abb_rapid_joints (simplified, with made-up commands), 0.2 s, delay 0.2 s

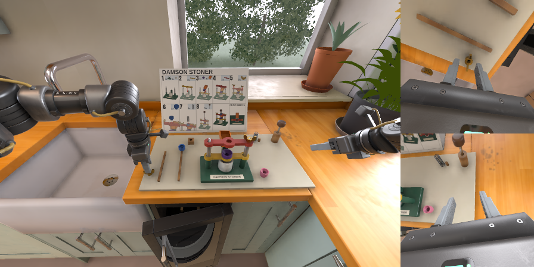R joints 135 80 -121 127 -61 -9 -57, 509 -435 160, 65 14 -74, 22 -98 1, 52. L joints 105 28 -103 106 -81 11 -92, 512 199 59, 0 0 -100, -98 -20 0, 34. Torso joints 848. Base. Camera 137 -1 511, 79 -1 -62, -1 -100 0
T_ROB_R: MoveAbsJ [134.9,79.6,-120.8,126.6,-61.5,-9.5,-57.3], v10, fine, tool0;
T_ROB_R: g_MoveTo 52.3;
T_ROB_L: MoveAbsJ [105.3,28.1,-102.9,105.6,-80.7,11.4,-91.6], v10, fine, tool0;
T_ROB_L: g_MoveTo 34.3;
Set_torso [848.0];
Set_base [0.0,0.0,0.0];

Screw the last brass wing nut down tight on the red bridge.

T_ROB_R: MoveAbsJ [134.9,79.4,-120.8,126.6,-61.5,-9.5,-57.2], v10, fine, tool0;
T_ROB_L: MoveAbsJ [105.0,28.1,-104.3,107.1,-79.5,9.9,-90.3], v30, fine, tool0;
Set_base [0.1,0.0,0.0];
